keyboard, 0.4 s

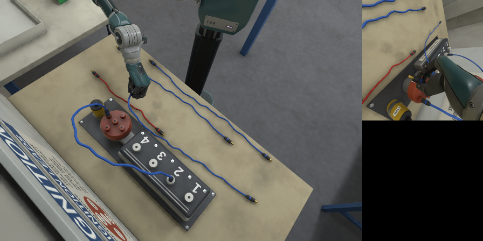R -104 754 464, -41 87 -28, 81 20 -55, 10, tips 15 31 125, 24 56 126, 5 57 124, -10 43 56, -22 42 51. Base. Camera 930, 11 90 42, 99 -12 0

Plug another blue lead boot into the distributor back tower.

> a20 r23 s53 k13 e16 j10 x10
